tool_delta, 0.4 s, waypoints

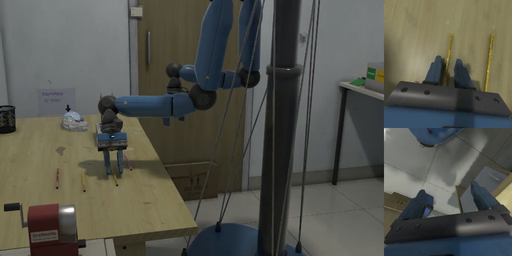R -71 535 1923, 0 100 0, -60 0 -80, 94. L -244 552 1368, 15 82 -55, -96 -1 -26, 30. Base. Camera 576, 0 28 96, 100 -1 0

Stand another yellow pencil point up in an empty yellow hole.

L496500505500500501470 B500500500
